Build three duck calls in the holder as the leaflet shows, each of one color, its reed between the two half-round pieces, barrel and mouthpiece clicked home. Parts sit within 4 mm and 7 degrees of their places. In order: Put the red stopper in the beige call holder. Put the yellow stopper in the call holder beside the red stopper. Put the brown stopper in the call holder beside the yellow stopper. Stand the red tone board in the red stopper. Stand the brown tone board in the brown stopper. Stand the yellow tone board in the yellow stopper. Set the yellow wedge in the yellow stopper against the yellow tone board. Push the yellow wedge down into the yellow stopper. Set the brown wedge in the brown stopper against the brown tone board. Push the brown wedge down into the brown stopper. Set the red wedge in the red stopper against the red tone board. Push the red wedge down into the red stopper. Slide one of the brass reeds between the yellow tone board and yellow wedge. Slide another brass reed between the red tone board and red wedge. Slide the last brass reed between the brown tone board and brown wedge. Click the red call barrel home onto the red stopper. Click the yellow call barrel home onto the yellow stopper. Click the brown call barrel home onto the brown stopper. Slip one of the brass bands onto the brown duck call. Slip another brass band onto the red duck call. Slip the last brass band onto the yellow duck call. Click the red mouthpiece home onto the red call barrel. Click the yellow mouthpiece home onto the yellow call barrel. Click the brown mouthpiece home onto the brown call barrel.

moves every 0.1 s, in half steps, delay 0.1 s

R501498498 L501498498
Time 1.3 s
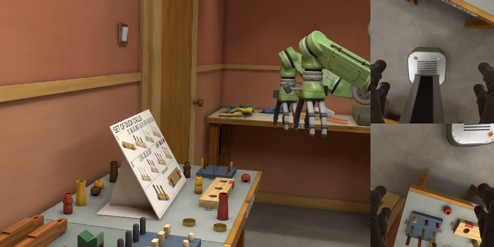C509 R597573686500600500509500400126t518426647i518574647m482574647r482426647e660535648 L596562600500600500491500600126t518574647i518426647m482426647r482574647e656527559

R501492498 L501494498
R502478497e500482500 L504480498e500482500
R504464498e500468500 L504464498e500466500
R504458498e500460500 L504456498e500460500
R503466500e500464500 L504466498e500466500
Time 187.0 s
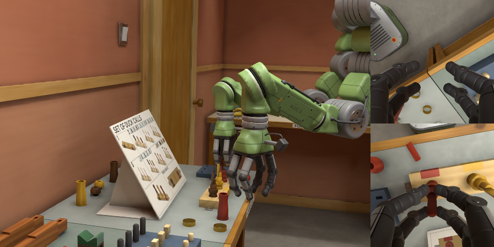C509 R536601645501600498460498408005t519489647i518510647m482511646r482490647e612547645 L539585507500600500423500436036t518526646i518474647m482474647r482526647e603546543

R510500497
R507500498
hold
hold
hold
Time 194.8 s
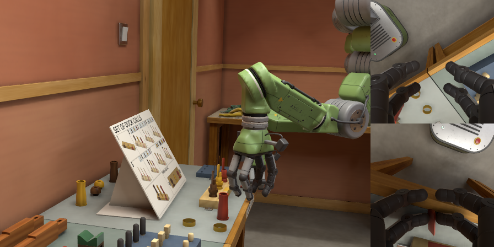C509 R563626646500600500509500400008t519488631i518511631m482511630r482489630e640554645 L539585507500600500423500436036t518526646i518474647m482474647r482526647e603546543

Rt500504500i500495500
Rt500504500i500495500
Rt500504500
Rt500504500
Rt500501499i500497498m500498499r500502499
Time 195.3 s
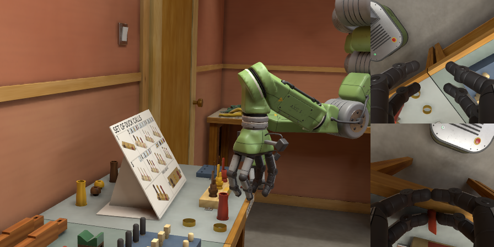C509 R563626646500600500509500400000t519492631i518506631m482513630r482487630e639554645 L539585507500600500423500436036t518526646i518474647m482474647r482526647e603546543

R502496501t500501498i500495497m500496499r500504499
R502488501
R502482501
R503480500
R503480500
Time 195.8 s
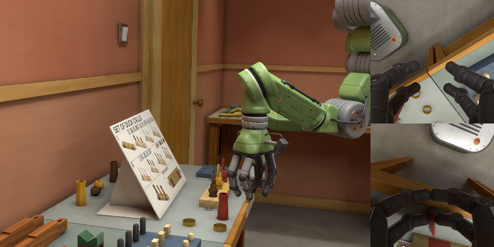C509 R563624647500600500509500400000t519492630i518505631m482511629r482489630e640553645 L539585507500600500423500436036t518526646i518474647m482474647r482526647e603546543

R502480501
R502480501
R502480501
R503484500i500497498
hold
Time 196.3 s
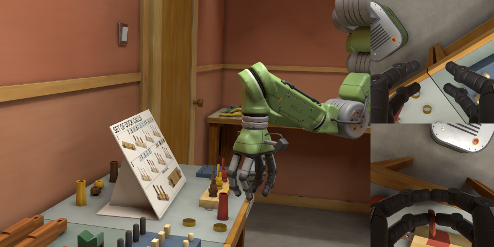C509 R563619647500600500509500400000t519492630i518505631m482510629r482489630e640553645 L539585507500600500423500436036t518526646i518474647m482474647r482526647e603546543

hold
hold
R494480495498500503500 L493486517501502498500t500496500i500506500m500506500r500495500
R482460487497498508500 L481472536502506497500
R466448472495496516500t500501499i500498498 L468468561503512492500t500496501i500506500r500495500e480458503
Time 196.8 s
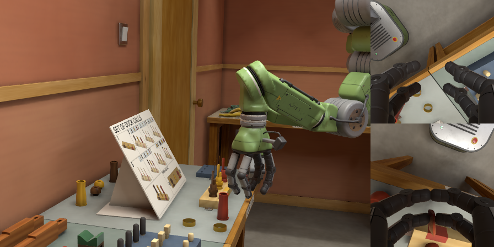C509 R562615646498600499509499400000t519492630i518505630m482510629r482489630e640553645 L538583509501600501422501437032t518524646i518476647m482477647r482524647e602545543

R448446459493496527500 L459472579505518489500t500496501i500504500m500504500r500496500e472444504
R438446450490494535500 L454478593507522488500t500496499i500506498m500506498r500494498e461440506
R435450443489492542500 L450482595508524486500t500488495i500518493m500518493r500482493e451440506
R439454438489492546500 L449486594509526484500t500499500i500499500m500499500r500499500e440440508
R441452435489492549500 L447486593512528484500i500495502m500495502r500504502e430440511
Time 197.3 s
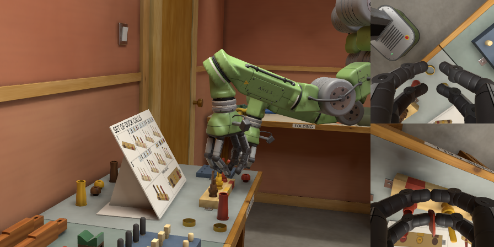C509 R546602633471595492515496401000t519492630i518505630m482510629r482489630e640552645 L527577531513599504413514452008t518514644i518490643m482490643r482511643e594532544

R443450436489492552500 L444486593515530483500e421438514
R440450439489494552500 L443486592516530485500e412436515
R436450446492494549500 L443484592519530484500e409444520
R431448449493494547500 L444482593519528484500e405448525
R429452455495496541500e481506496 L450478595519528484500e409456530
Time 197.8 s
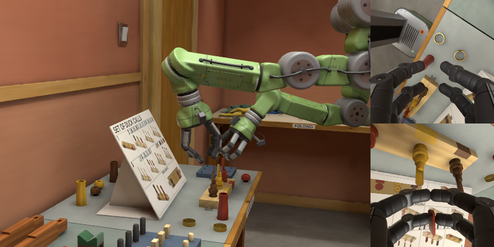C509 R528589617435574482523497403000t519492630i518505630m482510629r482489630e644554646 L512574555531594511408533480021t518518647i518482647m482482647r482518647e572515548

R432458460497498535500e485498497 L458470595521528485500e415464535
R445474470498498523500 L466464597521526488500
R464492481 L475462598521524488500
R483498490e484500495 L482458599521522488500e438466544
Re492500497 L487458599518520489500
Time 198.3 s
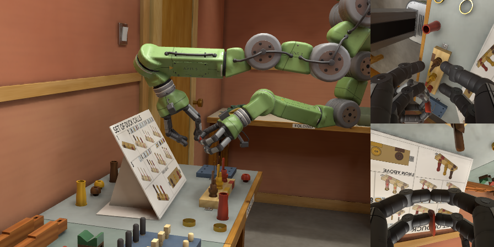C509 R513582609421558480525500403000t519492630i518505630m482510629r482489630e637555644 L503566581548586517412547509021t518518647i518482647m482482647r482518647e551504558

L491460600516518492500
L497462599515516493500
L501472587511508495500
L502484571506502499500
L505502544
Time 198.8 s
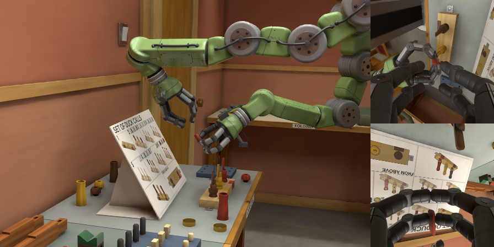C509 R513582609421558480525500403000t519492630i518505630m482510629r482489630e636555644 L501557606557580520418551526021t518518647i518482647m482482647r482518647e540496571

L512516521
L520528507
L524530505
L519520501
hold
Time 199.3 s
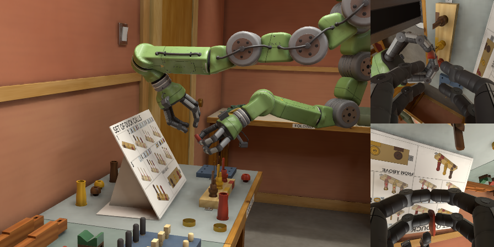C509 R513582608421558480525500403000t519492630i518505630m482510629r482489630e636555644 L504563611556580520418551526021t518518647i518482647m482482647r482518647e542502574

Ri500498499
hold
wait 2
L506498499
R502498497
hold
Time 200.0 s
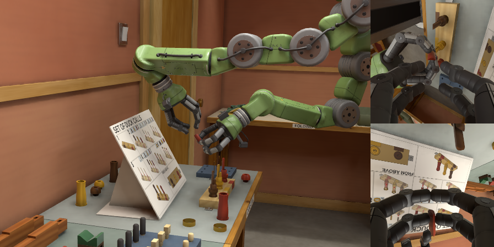C509 R513582608421558480525500403000t519492630i518505630m482510629r482489630e636555644 L505563611556580520418551526021t518518647i518482647m482482647r482518647e543504574

L506496499
hold
hold
L512510501
L518518503498502499500
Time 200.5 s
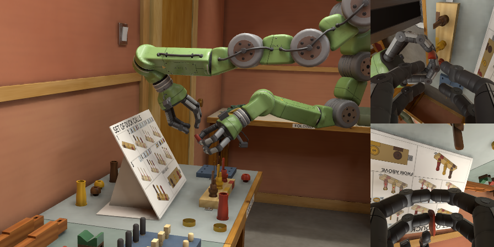C509 R513582608421558480525500403000t519492630i518505630m482510629r482489630e636555644 L505563611556580520418550526021t518518647i518482647m482482647r482518647e543504573

L519520501
L516516502
L516518502e506512502
L515514503e504506501
L512508501
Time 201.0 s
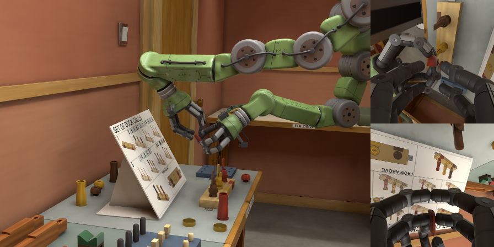C509 R513582608421558480525500403000t519492630i518505630m482510629r482489630e636554644 L509569612557580519418551527021t518518647i518482647m482482647r482518647e545508574

hold
hold
hold
L501498498
hold
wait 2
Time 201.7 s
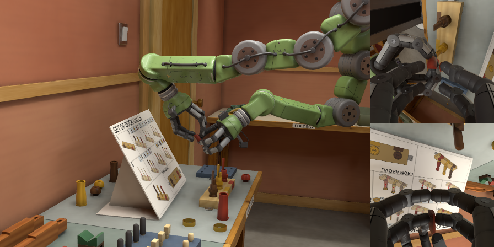C509 R513582608421558480525500403000t519492630i518505630m482510629r482489630e636554644 L509570612557580519418551527021t518518647i518482647m482482647r482518647e546508574

Lt500494500i500505500m500505500r500495500
hold
Lt500494500i500505500m500505500r500495500
Lt500498499i500503499m500503499r500497499
Lt500495497i500508496m500507497r500493497
Lt500494497i500509496m500507497r500493497
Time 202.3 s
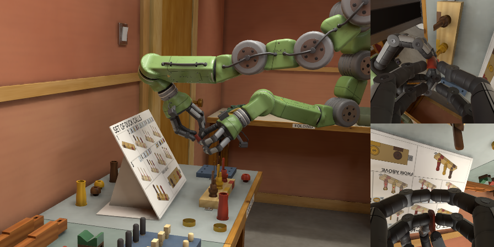C509 R513582608421558480525500403000t519492630i518505630m482510629r482489630e636554644 L509570612557580519418551527012t518513647i518485647m482487647r482513647e546508574

Li500509497m500507498r500494498
hold
Lm500502499
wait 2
Rt500500499i500499499m500500499r500501499
Rt500494500i500506500m500504501r500497500
Rt500489501i500514501m500508501r500492500
Rt500488501i500516500m500509501r500491500
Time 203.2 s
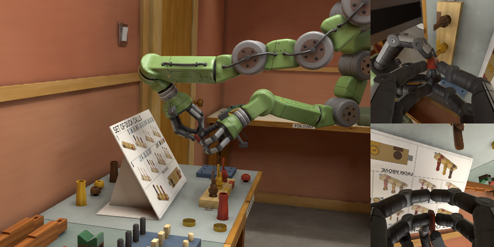C509 R513582608421558480525500403000t519490630i518506630m482511629r482488630e636554644 L509570612557580519418551527011t518513646i518486646m482493644r482507644e546508574

Ri500511501m500507501r500493501
Rt500497500
Ri500502500
Rt500501500i500501500
R506496502i500500499
R513490502i500499500
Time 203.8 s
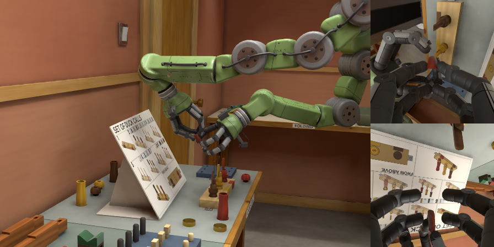C509 R513582608421558480525500403026t519479631i518521631m482520631r482480631e636554644 L509570612557580519418551527011t518513646i518486646m482493644r482507644e546508574

R521484505
R528480506
R536474509
R546466511
R548464513e536502512
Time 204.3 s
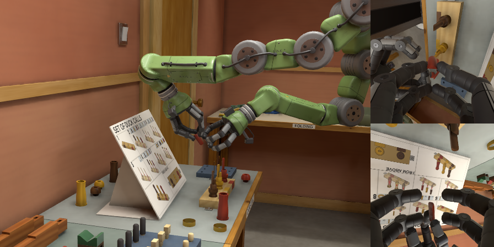C509 R519578610421558480525500403024t519480631i518520631m482520631r482480631e641553645 L509570612557580519418551527011t518513646i518486646m482493644r482507644e546508574

R540472509
R526480504
L504498498
R503498500
hold
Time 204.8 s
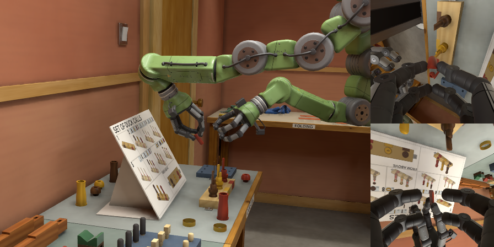C509 R527571612421558480525500403024t519480631i518520631m482520631r482480631e648553647 L509569612556580519418551527011t518513646i518486646m482493644r482507644e546508574

hold
R512488514501500498500 L499486514
R524478532501500496500 L495476534
R535488558502500487500 L496480559494490505500
R541504579507500478500 L505494575486480509500
